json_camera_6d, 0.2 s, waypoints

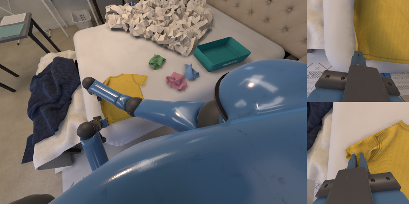R -438 -88 802, -32 8 95, 77 -57 30, 12. L -321 128 676, -13 1 99, 97 -23 13, 3. Base. Camera 691, 0 -48 -88
{"right": {"position": [-0.438, -0.088, 0.802], "rotation": [-0.561, -0.820, -0.118, 0.765, -0.567, 0.304], "gripper": 0.012}, "left": {"position": [-0.321, 0.128, 0.676], "rotation": [-0.228, -0.974, -0.015, 0.965, -0.228, 0.127], "gripper": 0.003}, "base": [0.000, 0.000, 0.000]}

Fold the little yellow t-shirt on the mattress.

{"right": {"position": [-0.440, -0.087, 0.802], "rotation": [-0.560, -0.820, -0.119, 0.765, -0.567, 0.305], "gripper": 0.009}, "left": {"position": [-0.321, 0.128, 0.675], "rotation": [-0.228, -0.973, -0.015, 0.965, -0.228, 0.127], "gripper": 0.004}, "base": [0.000, 0.000, 0.000]}
